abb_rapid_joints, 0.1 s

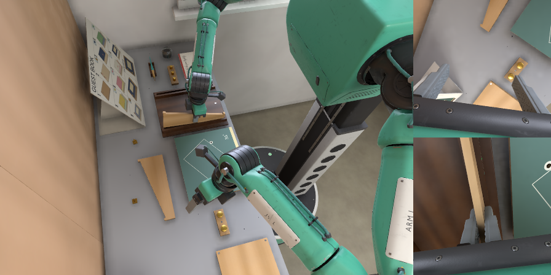R joints 36 43 -82 110 38 -75 -109, 410 -180 59, 9 -1 -100, 0 100 -1, 9. L joints 47 56 -70 128 43 -82 0, 482 237 254, 35 -1 -94, -87 -37 -32, 98. Torso joints 855. Base. Camera 577 490 1019, -17 -50 -85, -97 26 4
T_ROB_R: MoveAbsJ [36.5,43.1,-82.5,109.7,37.8,-74.6,-108.5], vmax, fine, tool0;
T_ROB_R: g_MoveTo 8.7;
T_ROB_L: MoveAbsJ [46.7,56.4,-70.0,128.0,42.8,-82.2,-0.2], vmax, fine, tool0;
T_ROB_L: g_MoveTo 98.3;
Set_torso [855.3];
Set_base [0.0,0.0,0.0];

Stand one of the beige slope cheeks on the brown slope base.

T_ROB_R: MoveAbsJ [36.1,43.3,-82.6,110.4,37.4,-74.8,-108.0], vmax, fine, tool0;
T_ROB_R: g_MoveTo 0.3;
Set_base [-0.1,-0.1,0.0];
